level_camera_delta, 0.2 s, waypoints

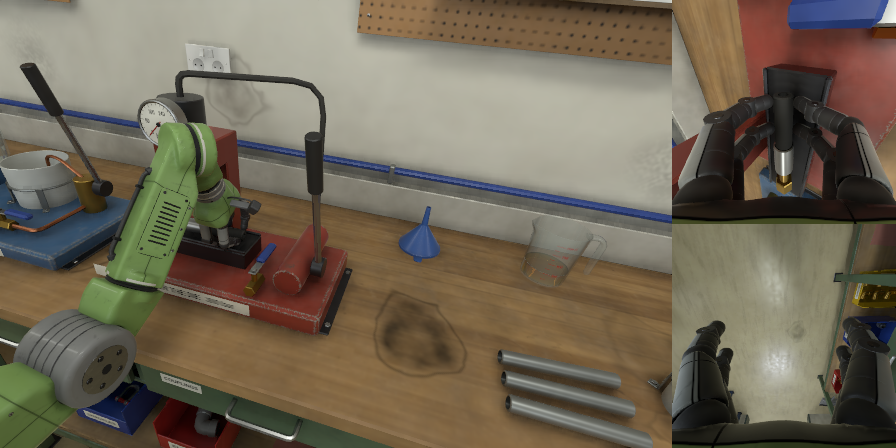R 139 420 -131, 0 100 0, 26 0 96, 126, tips 18 -74 147, 18 74 147, -18 74 147, -18 -74 147. L -191 405 616, 8 88 48, -22 48 -85, 21, tips 18 17 145, 18 -20 146, -18 -19 146, -18 19 146. Camera 1379, 4 51 86, 100 -8 0

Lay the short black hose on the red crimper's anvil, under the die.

R500500500 L500500500500500500499t500501500i500499500m500499500r500501500
